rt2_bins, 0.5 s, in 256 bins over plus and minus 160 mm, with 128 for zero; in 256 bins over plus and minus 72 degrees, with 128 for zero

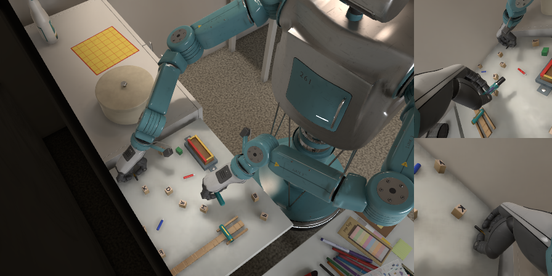R 663 -260 -4, 0 1 -100, 99 -16 0, 6, tips 18 32 107, 18 62 107, 6 43 74. L 539 -5 104, -4 -3 -100, -93 37 2, 8, tips 19 -39 123, 25 -63 126, 7 -61 126. Base. Camera 833 294 1020, -36 -41 -84, -73 68 -2

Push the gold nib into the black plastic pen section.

0 128 128 128 128 128 128 255 128 132 128 129 121 128 128 128 128 128 128 128 128 128 128 255 128 128 128 128 128 128 128 128 128 128 128 128
